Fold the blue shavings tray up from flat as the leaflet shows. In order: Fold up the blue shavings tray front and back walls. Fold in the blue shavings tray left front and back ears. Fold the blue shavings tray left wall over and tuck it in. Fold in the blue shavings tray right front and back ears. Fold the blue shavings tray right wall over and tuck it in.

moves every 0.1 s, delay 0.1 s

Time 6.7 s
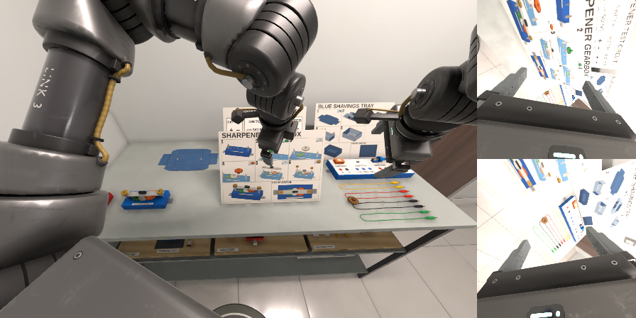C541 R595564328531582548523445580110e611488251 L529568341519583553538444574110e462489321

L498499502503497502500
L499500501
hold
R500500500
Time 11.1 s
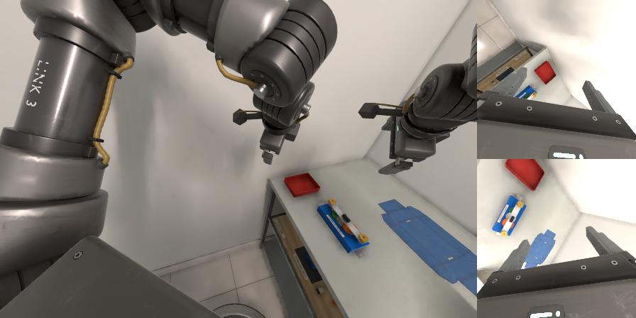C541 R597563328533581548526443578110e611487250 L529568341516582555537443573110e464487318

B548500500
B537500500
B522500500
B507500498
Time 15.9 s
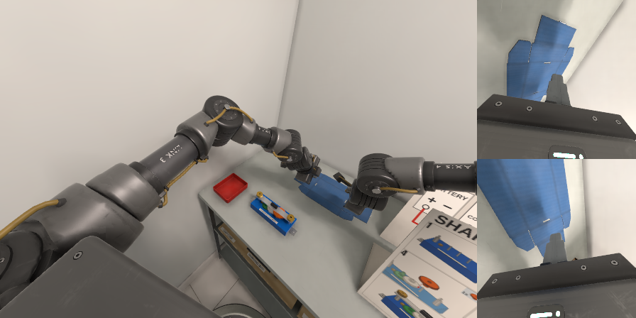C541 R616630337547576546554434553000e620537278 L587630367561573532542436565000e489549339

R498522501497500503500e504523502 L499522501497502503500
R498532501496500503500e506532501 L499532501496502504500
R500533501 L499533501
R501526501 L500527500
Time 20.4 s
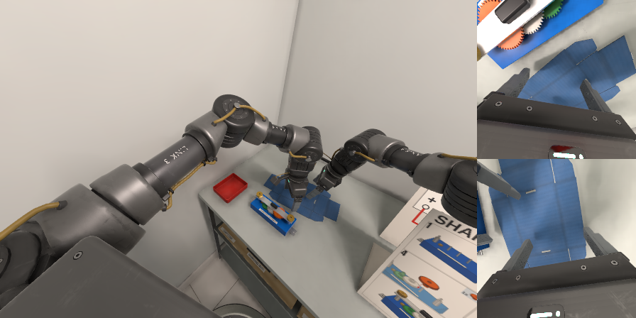C541 R582640358471594517557503582101e609555287 L557641344503600503491498600100e498547333

R500507509502501504500 L504508492501492503500
R500511504 L501512497
R499512501 L499512499500498501500
R498510501 L500509499500498501500
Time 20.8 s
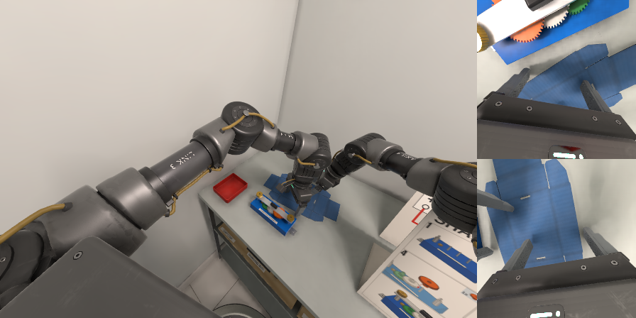C541 R582644361468593518557504582101e607559287 L558645342500600504484496599100e502551331

R499507501 L500507499
R500505500 L500505499500499500500
L500504500
hold
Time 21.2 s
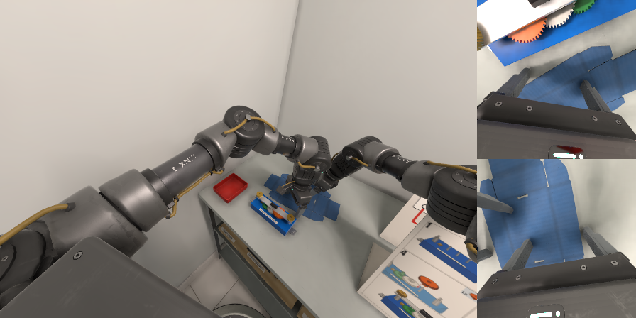C541 R582645361468593519557503582101e607560288 L558646342500600503482497598100e503552331

hold
R498504497499500501500 L502504503
R496506494498500502500 L504504506502500501500
R495506491497500502500 L506504508504500501500
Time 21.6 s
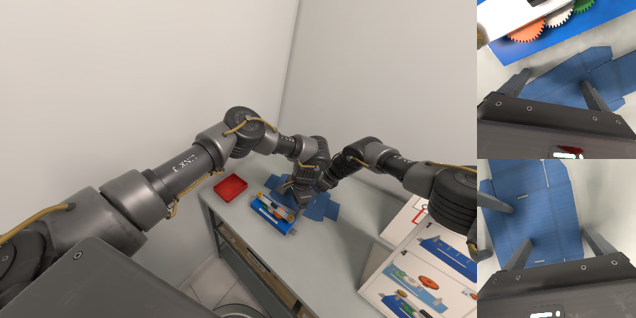C541 R582645361468593520557502582102e608561288 L558646342499600502483498598100e504553330

R494507490496499502500 L507504510
R495507492 L506505509
R496506495 L504504508
R496503496 L504501507503498499500
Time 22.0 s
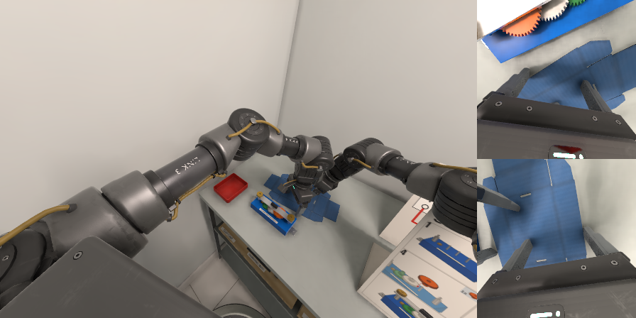C541 R582645360468593519557503582102e610561287 L559646343498600503484497599101e506553329

R496500495498500501500 L504498507502497499500
R496499495500500500500 L504497507500497498500
R496498495501499499500 L503496506498497498500
R495498494502499498500e508495497 L503495506497498498500
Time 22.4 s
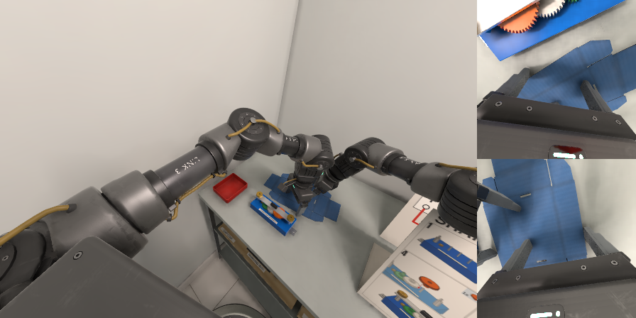C541 R581645359470593522558500582102e611559285 L559646343499600500484500599101e504553329

R493497494502499498500e509495496 L503495506497498497500e500497501
R494497493501499499500e507495496 L503495507
R494497493 L503494508501497498500
R494498494 L503494507
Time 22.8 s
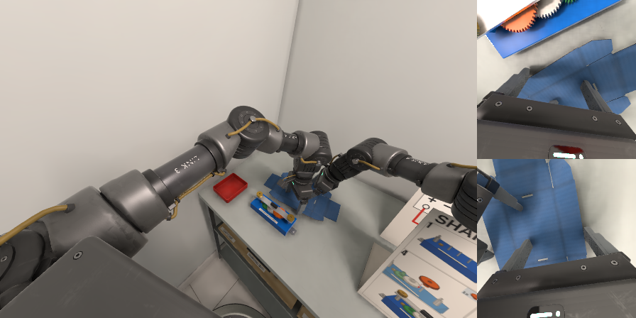C541 R581643359473593526557494582102e614557284 L559644343500600495485505599101e505551329

R494499494 L504495507
L503497507
R495502495
hold
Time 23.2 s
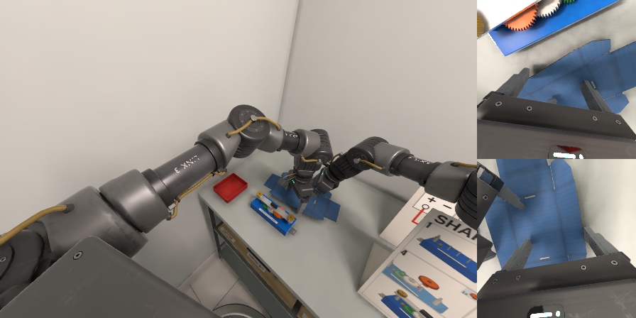C541 R581641359473593526557494582102e615556284 L560643344500600495484505599101e505551329

hold
hold
R497505498496499503500 L501502504504500498500
R499506500495499504500 L501504503506502497500
R500506501 L500504502505505496500
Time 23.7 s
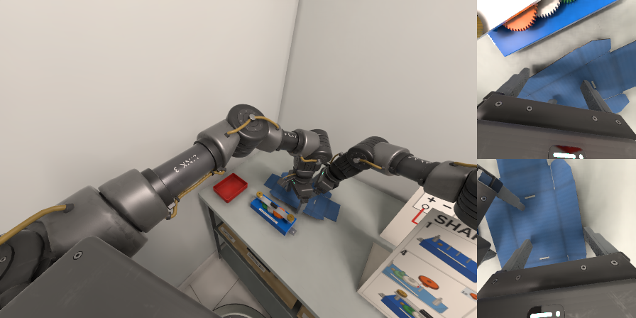C541 R581642359471593524557497582102e613557285 L559643344501600498487503599101e503551330

R501505500497500502500 L501503502503507495500
R502503500498500501500 L501501502502509494500
R502502500 L501501500501510494493
R502501501 L501500499501511494500
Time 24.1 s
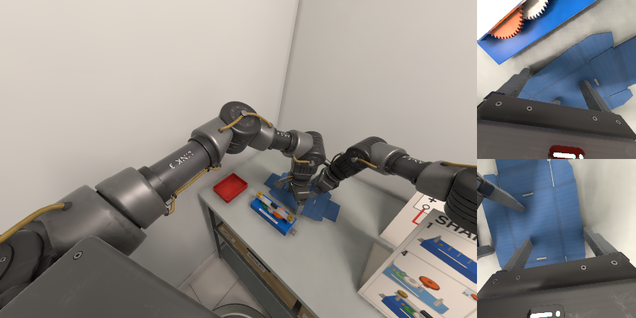C541 R582643359470593521557500582101e612558285 L560644344508600500499500600100e499550333

R502501501500500500503 L501500497500511494486
R503501501 L500500496499511494500
R503500501500500500505 L500500496499511495493
R502500500 L500500496500510495500
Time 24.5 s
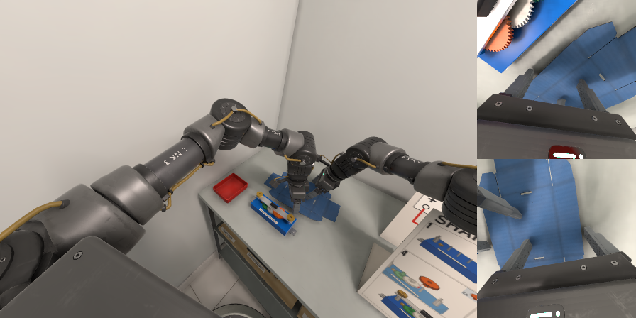C541 R583644360469593521557500582106e611558285 L560645343515599498514500599079e493550337

R501500499 L501500497500510495492
R501500498499500500500 L500500497499511494500
R500500498499500501503 L500500497499511494495
R500500499 L500500497500511494500
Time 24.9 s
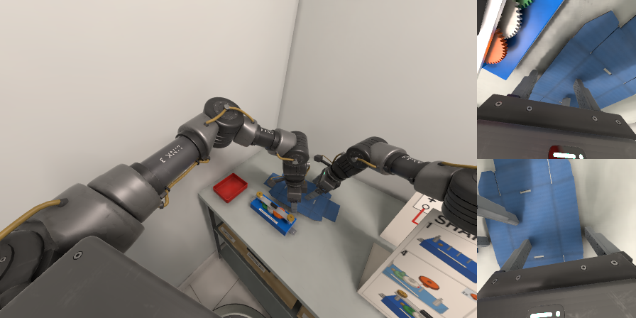C541 R583644359469593520557501582109e611558286 L560645341522597494528499596066e489550339

R500501498499500501500 L500500498500511494494
R501501498 L499500498500511494500
R501501498 L499500498500511495500
R500501498 L499501499499511495500e492498504
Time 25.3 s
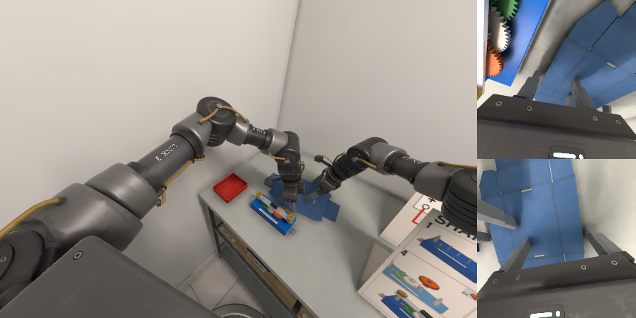C541 R583644359468593520557502582109e611559285 L560645340528595491542496591060e484551341

R500501498 L500501501498511495500
R500502498 L500501502497511495500
R500502498 L500501502497510496500
R498502496 L501502504498507497500
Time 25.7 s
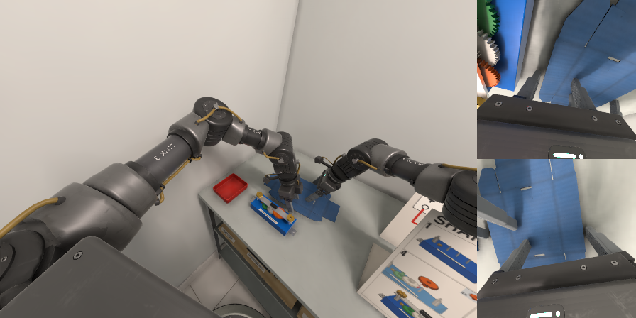C541 R583645358468593520557502582109e612559285 L560646341532593483555496583060e482552342

R497501494 L503500505
R497500495 L504495506502500498500
L505489506505499497500
L505484507509499494500
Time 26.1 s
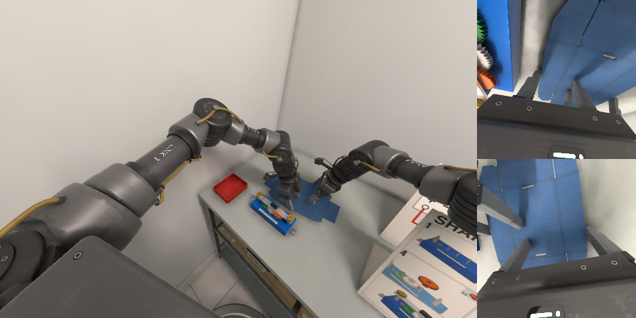C541 R583645357469593520557501582109e614559284 L561644343534592483557493582061e481551343

R497501498 L506483508512499492500
L507484510511499492500
L508487512508499494500
L509493513502500498500
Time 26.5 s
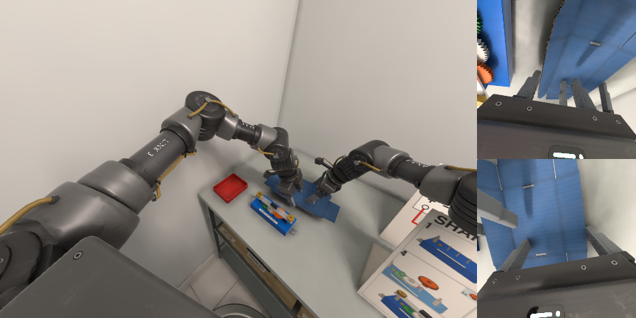C541 R583645357469593521558501582109e614559284 L563638346542590495556478580060e478547344

L509499512497500502500
L510503514493499506500
L510505514490499507500
L507510508490499507500
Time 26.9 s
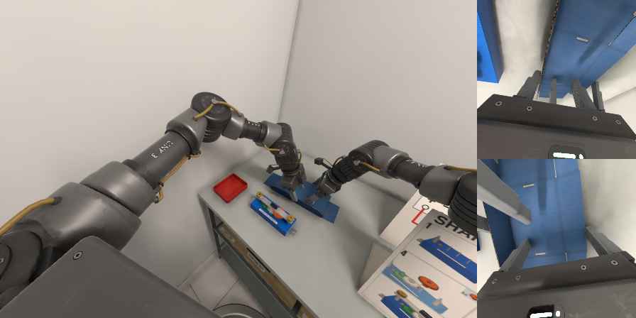C541 R583646356469593520557502582109e614559284 L566638351537592487557488581060e485549341

L502517502491500506500
L500519499495500504500
R499499499499500501500 L499517499497500502500
R498493498496500502500 L500511500
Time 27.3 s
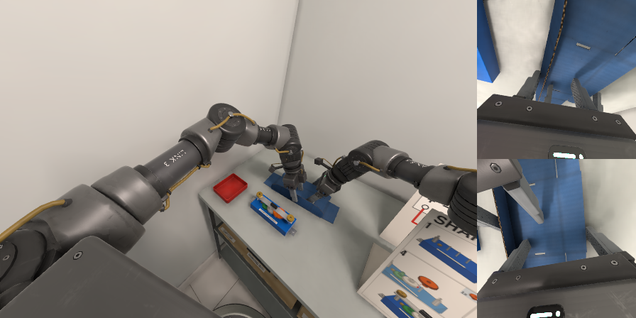C541 R583645356468593520557502582109e614560284 L567644351531592478557500582060e492555338

R497486497493500504500
R496482496490499507500 L501504501501499500500
R495482494488499509500
R495483493490500508500 L500501500
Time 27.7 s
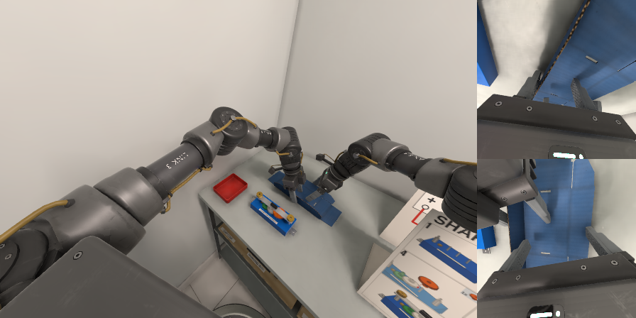C541 R581639355461592508556517581109e608556287 L567645351531593478557500582060e493556337

R494487492493500505500
R494493491
R493498490
R492502487502500498500
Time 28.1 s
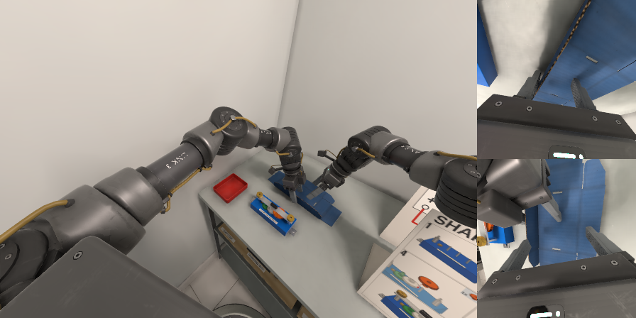C541 R579636351457590503555524580109e608555287 L567645351531593479557500582060e493556337

R492505487506500495500
R494509491511500492500
R498514497514500491500
R502518502512500492500
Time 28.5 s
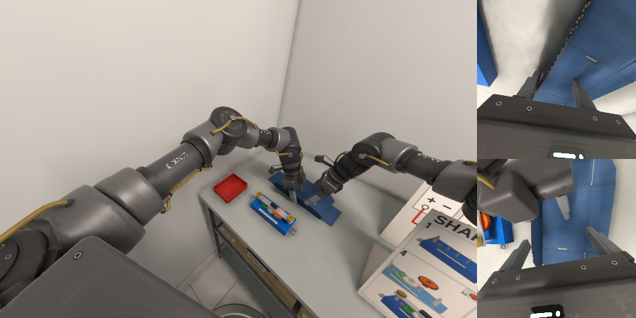C541 R576637348464592515557509582109e619556281 L567646351531593479557499582061e492556338

R504526504508500494497
R508530507
R504516506
R501506502
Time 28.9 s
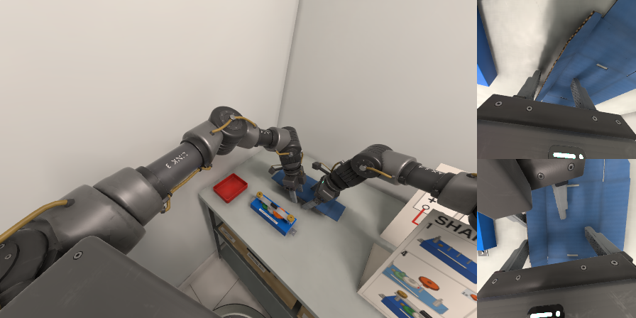C541 R577645349469593521557500582106e620560279 L567645351531593479557500582060e492555337

hold
hold
R500501500500500500493
hold
